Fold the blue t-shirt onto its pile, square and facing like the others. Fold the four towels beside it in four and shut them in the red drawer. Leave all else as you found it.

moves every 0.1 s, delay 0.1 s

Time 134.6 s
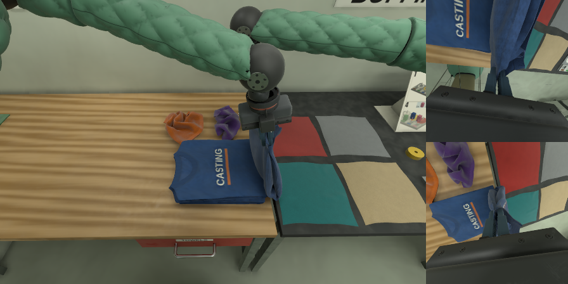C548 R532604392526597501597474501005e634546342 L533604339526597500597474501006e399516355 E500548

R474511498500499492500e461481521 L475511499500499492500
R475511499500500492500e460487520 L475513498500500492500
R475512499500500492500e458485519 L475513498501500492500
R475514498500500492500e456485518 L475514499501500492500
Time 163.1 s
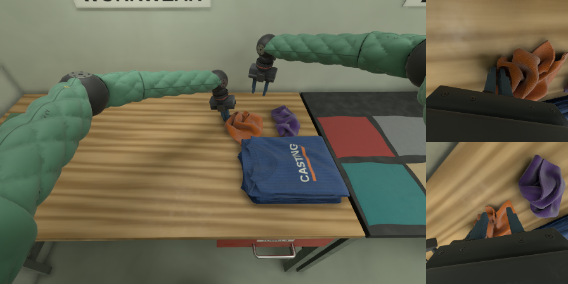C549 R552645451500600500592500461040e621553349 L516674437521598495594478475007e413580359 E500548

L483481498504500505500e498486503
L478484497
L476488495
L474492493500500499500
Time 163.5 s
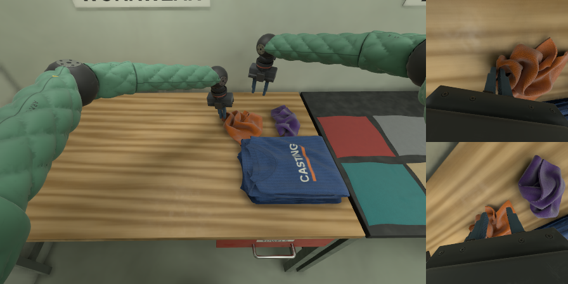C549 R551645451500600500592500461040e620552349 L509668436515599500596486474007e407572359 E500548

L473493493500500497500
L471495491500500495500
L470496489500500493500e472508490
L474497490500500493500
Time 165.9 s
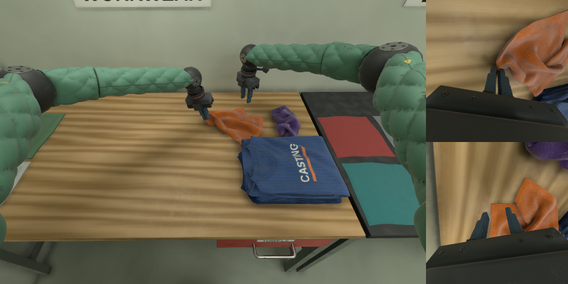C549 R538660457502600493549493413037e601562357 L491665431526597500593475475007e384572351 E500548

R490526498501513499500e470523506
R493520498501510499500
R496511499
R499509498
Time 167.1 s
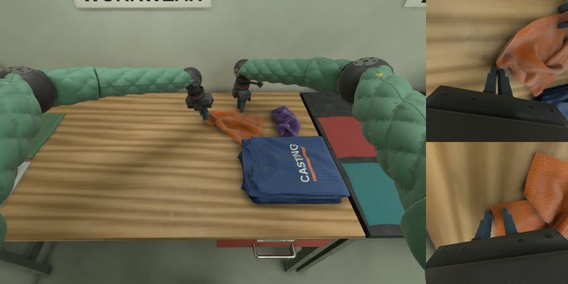C549 R534675456503600492529492405024e594571358 L491666431526597500593475475007e385573352 E500548

R502502494498500499500
R501502494497500499494
R501502494496499499500
R501502494496499499493
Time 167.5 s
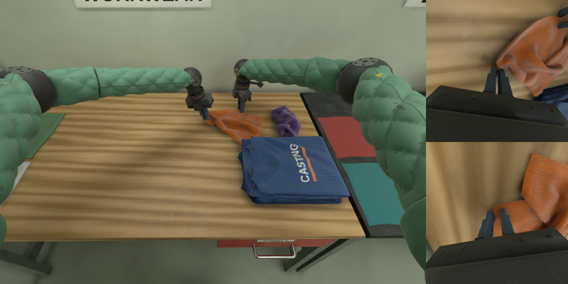C549 R535675455504599489529488405017e593571358 L491666431526597500593475475007e385573352 E500548

R501503494495500498500
R502502494493500498497
R501503494493500498500
R501503495495500498495
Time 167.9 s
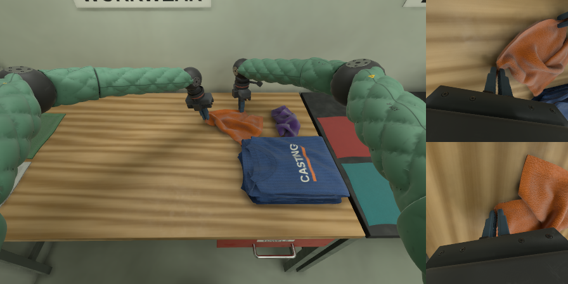C549 R535675454506598482529481406005e589573359 L491666431526597500593475475007e384573352 E500548

R501503495497500499500
hold
hold
hold
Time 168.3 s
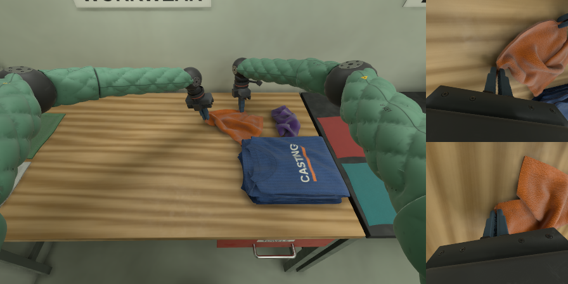C549 R535674454507597478529477407003e586573359 L491666431526597500593475475007e385573351 E500548

hold
R499496497500498500500 L499494496499503501500
R497488499502497501500 L498490493499506503500
R495476501505495502500e497491503 L496484490499509505500
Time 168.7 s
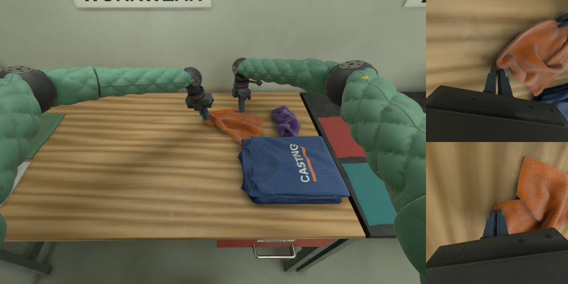C549 R535674453507597478529477407003e587573359 L491665430526597499593475473007e384572351 E500548

R493467502506494503500e500485502 L495480487499512506500
R492462501507492503500e501483503 L494475485500514506500
R492463500506491503500 L493473485502515506500
R492463498506490503500 L492474485503516507500
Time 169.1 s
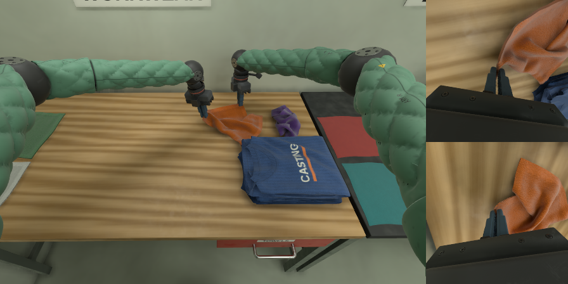C549 R532663454505599486538485409003e593564359 L489658426518598495589482459006e383566352 E500548

R492463498506489503500 L491472486504517507500
R492463497506487504500 L492471486504518508500e503480503
R492465496505487503500e502487500 L492470485503517507500e502479502
R492466496504487503500 L493470484502514506500
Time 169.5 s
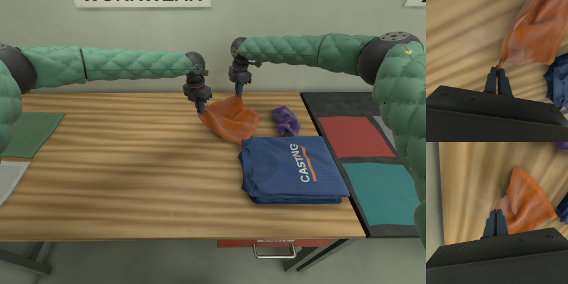C549 R529648454503600495552494415003e600555357 L485647420507600498578493438006e380557351 E500548

R490465496503487502500 L492471483502511505500
R490469495502488501500 L493473482
R488471494501489500500 L493473481
R486474492500490500500e487494504 L494475479500497500500e491489495
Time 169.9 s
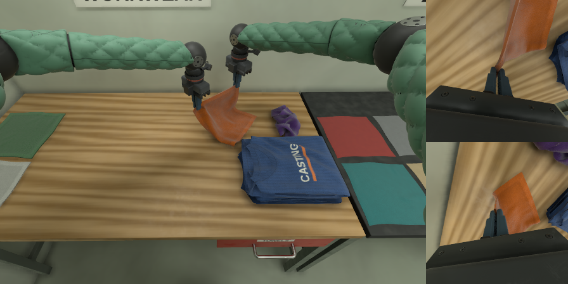C549 R525635453500600500567500426003e604548356 L482635414500600500568500426006e376548350 E500548

R484473490500491500500e487493504 L494475476500495500500
R483473488500491500500e487493504 L494474474500493500500
R483475486500491500500e487494504 L495475472499491500500
R482475485500491500500 L495475471499489500500
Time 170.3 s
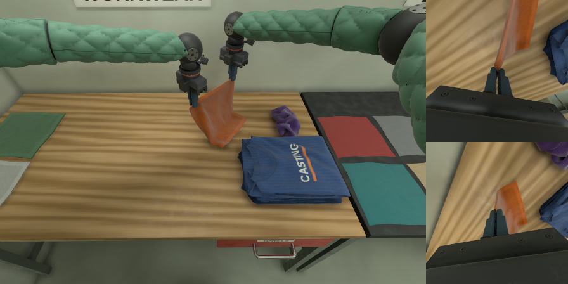C549 R519625449500600500576500435003e603542356 L480626405501600501572500431006e370542346 E500548

R482478484500492500500 L496477471499489501500
R481478483500492500500 L496477470500489501500
R482478482500491500500 L498478469500489500500
R483480481500491500500 L499480469499489500500e494492495
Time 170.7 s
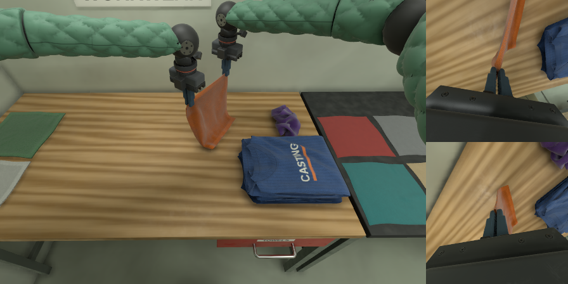C549 R511616443500600500583500445003e602537356 L478616394500600501582500443006e364537342 E500548

R484481481500491500500 L499479470499489500500
R484481480500491500500 L501480469499489500500
R484480480500490500500e491495502 L503481468499490500500
R483480478500489501500e490494503 L504481468500490500500
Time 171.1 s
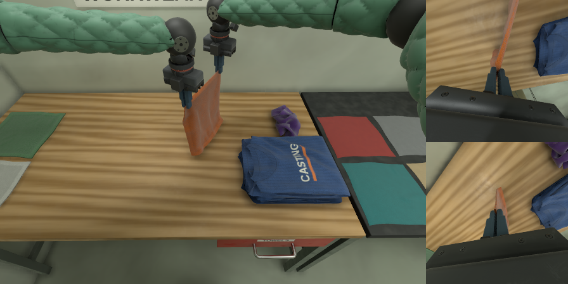C549 R504608436500600500590500456003e602533356 L477608382501600500590500456006e360533339 E500548

R483481476500489501500 L505481468500490501500
R484482475500490500500 L506482467499490501500
R486484474500490500500 L507483467499490500500
R488488473500490500500 L507488467499490500500e502493500
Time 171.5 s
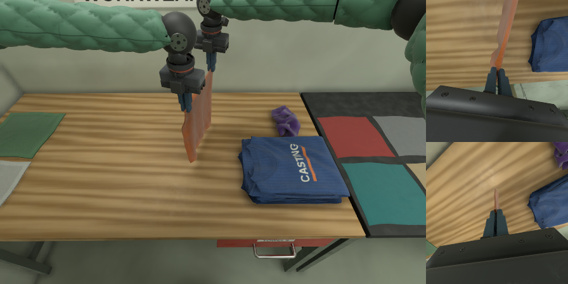C549 R496601427500600500595500470003e601529356 L479601369500600500595500470006e358528337 E500548

R489491472500490500500 L507491466499490500500
R492494472500491500500e497499501 L509494466499491500500
R494497472500492500500e499499500 L509497466500492500500
R496498471500492500500 L511499466500492500500
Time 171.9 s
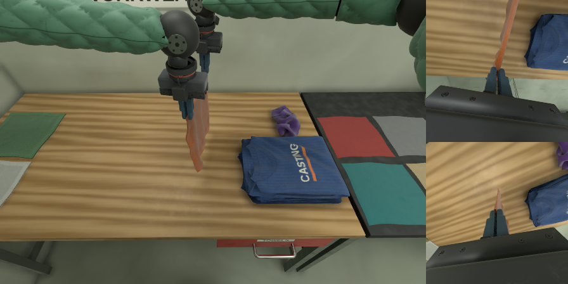C549 R491598416500600500599500483003e602526355 L481598356500600500599500483006e359525336 E500548

R496499469500492500500 L512499466499492500500
R498499468500492501500 L514499467499493500500
R498499468500493501500e503503499 L514499467499493500500e514497509
R500499474500495500500 L512499473500495500495
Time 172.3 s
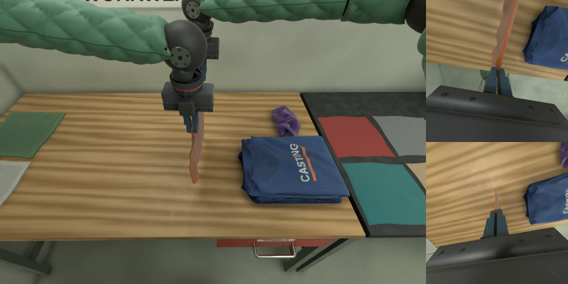C548 R489597404500600500600500495003e605525354 L486598343500600500600500494006e362523338 E500548

R500499481500496500500 L509498480500496500500
R500500490 L505498489
hold
hold
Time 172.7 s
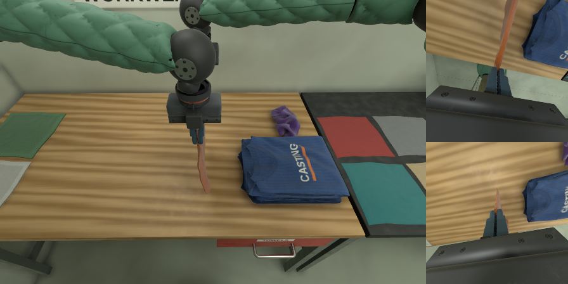C548 R489597396500600500600500501003e607524354 L489598335500600500600500500004e366521341 E500548

L500499499
R501499499500500500500
hold
hold
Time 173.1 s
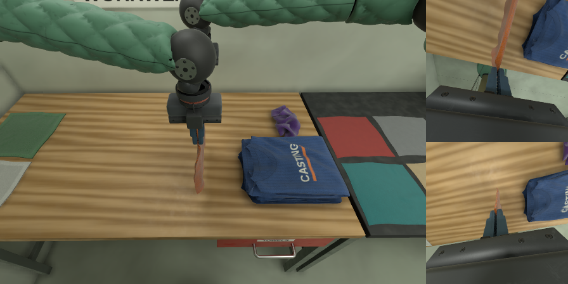C549 R489598395500600500600500501003e607524353 L489598335500600500600500500004e366521340 E500548

hold
hold
hold
hold
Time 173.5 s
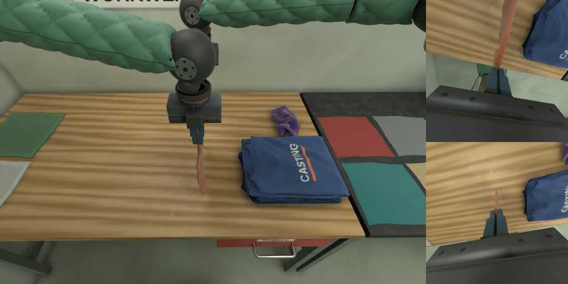C548 R489598395500600500600500501003e607525353 L489598335500600500600500500004e366521341 E500548

hold
hold
hold
hold
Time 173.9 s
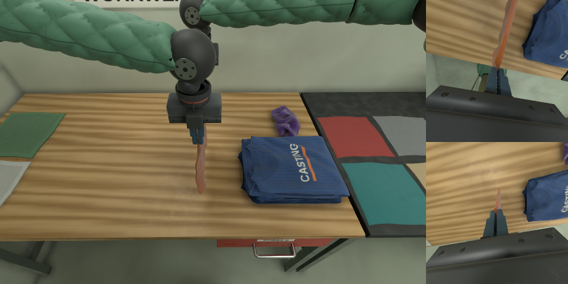C548 R489598395500600500600500500003e607525353 L489598335500600500600500500004e366521340 E500548

hold
hold
hold
hold
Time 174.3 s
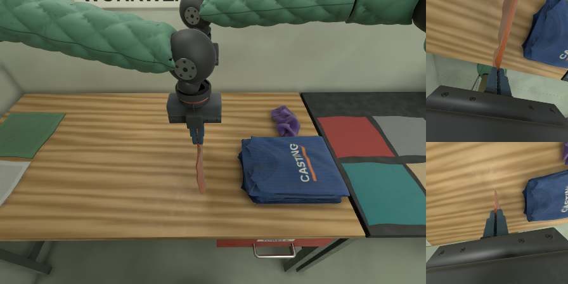C548 R489598395500600500600500500003e607525353 L489598335500600500600500500004e366521341 E500548

hold
hold
hold
hold
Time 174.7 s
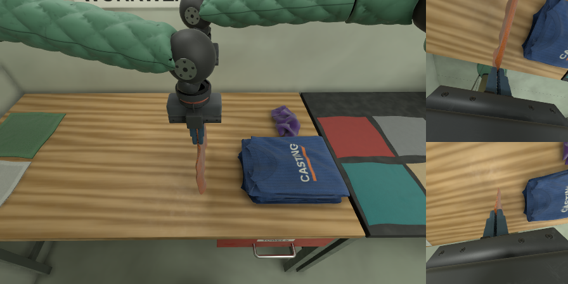C548 R489598395500600500600500500003e607525353 L489598335500600500600500500004e366521340 E500548

hold
hold
hold
hold
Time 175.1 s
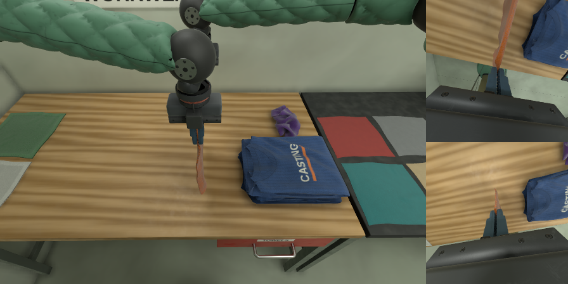C548 R489598395500600500600500500003e607525353 L489598335500600500600500500004e366521340 E500548

hold
hold
hold
hold
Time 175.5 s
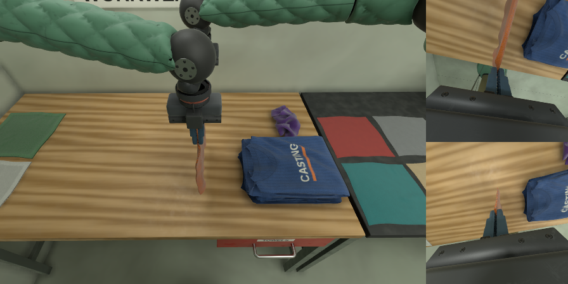C548 R489598395500600500600500500003e607525353 L489598335500600500600500500004e366521341 E500548

hold
hold
hold
hold
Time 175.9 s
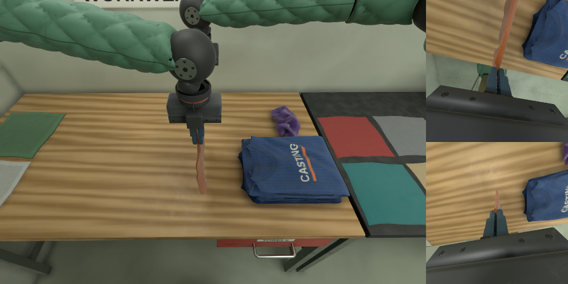C548 R489598395500600500600500500003e607525353 L489598335500600500600500500004e366521341 E500548

hold
hold
hold
hold
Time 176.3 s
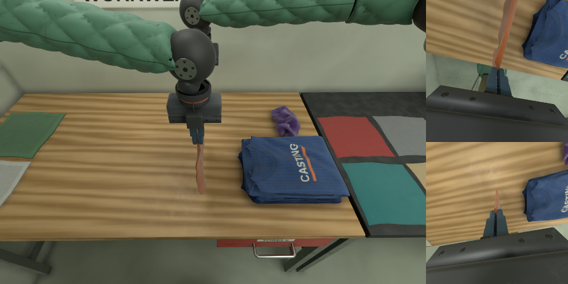C548 R489598395500600500600500500003e607525353 L489598335500600500600500500004e366521341 E500548

hold
hold
hold
hold
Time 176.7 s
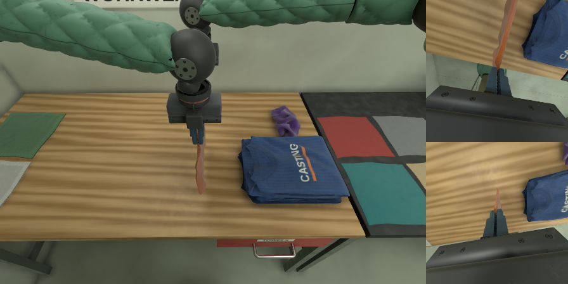C548 R489598395500600500600500500003e607525353 L489598335500600500600500500004e366521341 E500548

hold
hold
hold
hold
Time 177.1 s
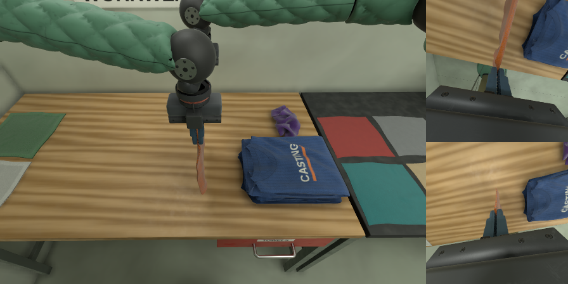C548 R489598395500600500600500500003e607525353 L489598335500600500600500500004e366521341 E500548

hold
hold
hold
hold
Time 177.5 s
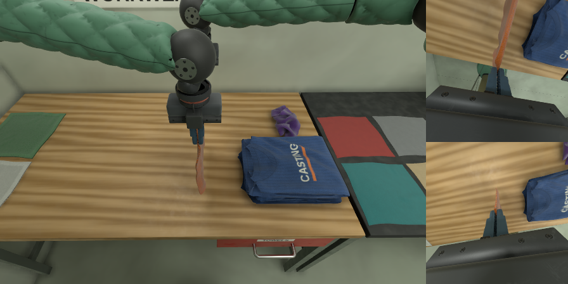C548 R489598395500600500600500500003e607525353 L489598335500600500600500500004e366521341 E500548

hold
R498505498 L498505499
R493512497 L493512500
R487518497 L487519500
R482520497e480512509 L483521501
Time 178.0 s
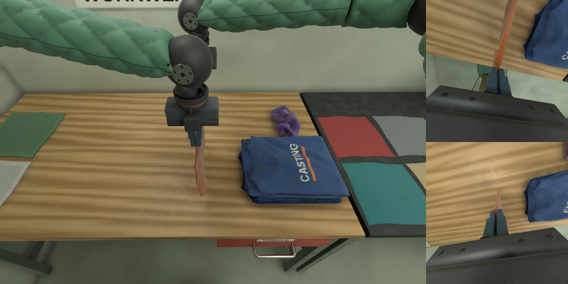C548 R487601395500600500600500500003e605526354 L487601335500600500600500500004e364523340 E500548

R479520497500500499500 L479521500500500499500
R477518498500500497500 L477518499500500497500
R475516498500500495500 L475516498500500495500e465519476
R474515498501500494500 L475515498501499494500
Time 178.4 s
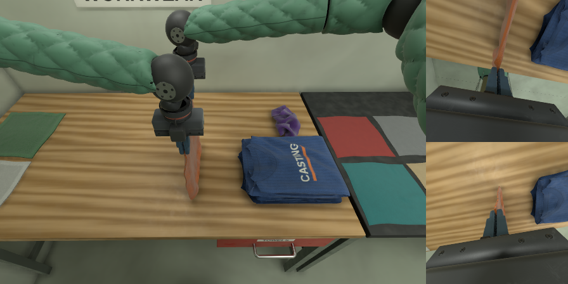C549 R478609395503600500600497500003e597529357 L478609335503600499600497500004e355530335 E500548

R475515498501499494500 L475515498501499494500
R477516499501499494500 L476517498500500495500
R478517499500500495500e460511508 L478517499500500495500
R478518499500500495500e459511507 L479518500500500495500
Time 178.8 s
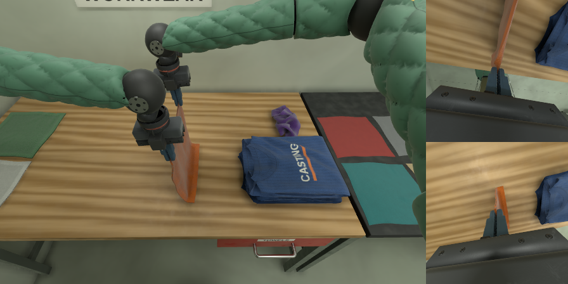C548 R468616395511599500599489501003e583531362 L468617336511599500599489500004e342537324 E500548

R478518499500500496500e461513506 L478518499500500495500
R477518498501500496500 L477518498500500496500
R477518498501500496500 L477519498501500496500
R477518499501500496500 L478518499501500496500
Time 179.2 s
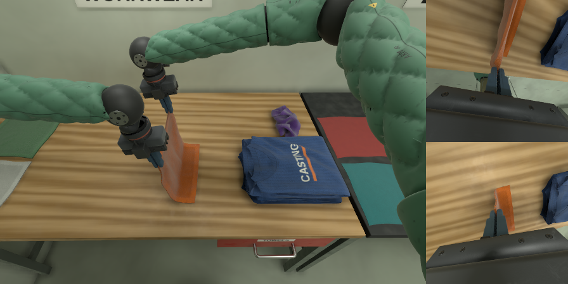C548 R458625395518598500598482500003e569534364 L459625335518598500598482500004e330544311 E500548

R478517499500500497500 L478518499500500497500
R478517498500500498500 L478517499500500498500e483510473
R477518499500500498500e464517499 L477518499500500498500e483508474
R477518499500500498500e461518499 L477517499500500498500e484508473
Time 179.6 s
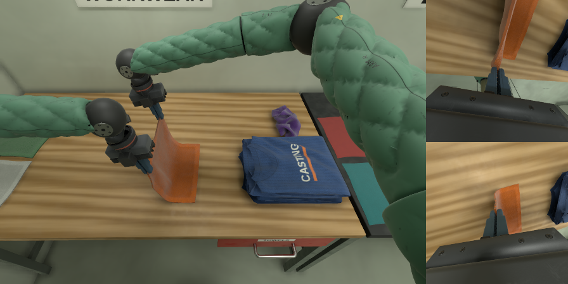C548 R449632395522598500598478500003e556540365 L449633336522598500598478500004e322549299 E500548

R476517498500500498500e462518498 L476517498500500498500e485508473
R476517498501500498500 L477517498500500498500
R476518498 L476519498
R478516499501499499500 L477517499501500499500
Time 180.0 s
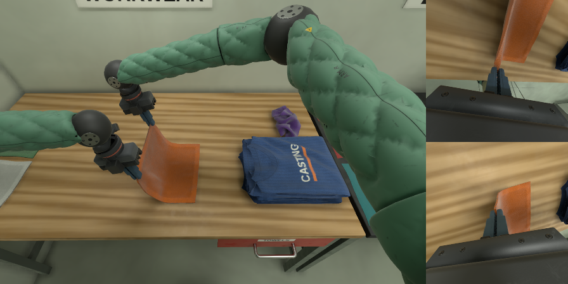C548 R439641395525597500597475500003e543545364 L439641336525597500597475500004e316553287 E500548

R483513500 L482513500
R488508499500500499500 L488508499500500499500
R494504499 L495504499
L499500499
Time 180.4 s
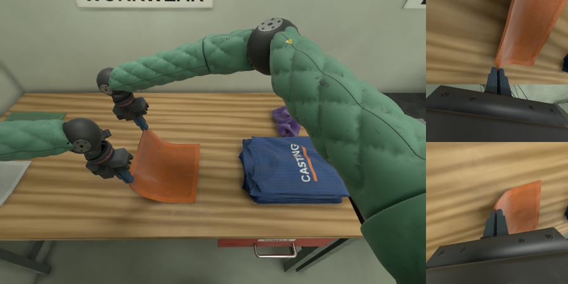C548 R432646395526597500597474501003e535551363 L432646336526596500596474500004e313555279 E500548

hold
hold
hold
hold
R502498499 L502498498
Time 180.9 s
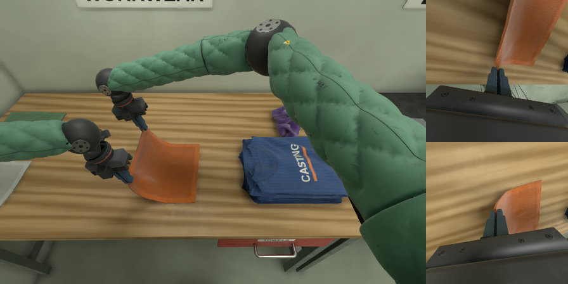C548 R431646395526597500597474501003e533551363 L432646336526597500597474500004e313555278 E500548

R503498499
hold
hold
R501498498
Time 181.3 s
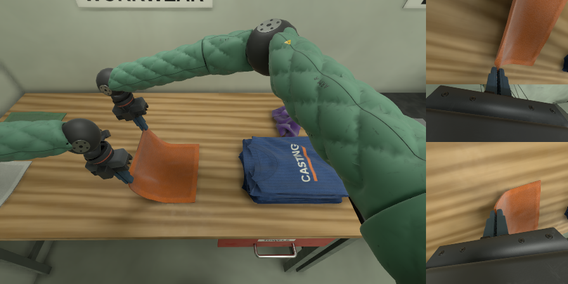C548 R432646395526597500597474501003e534551363 L432646336526597500597474500004e313555278 E500548

hold
hold
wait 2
R507497499500500504500 L507498499500500504500
R513497499500500508500e520504504 L513497498500500508500
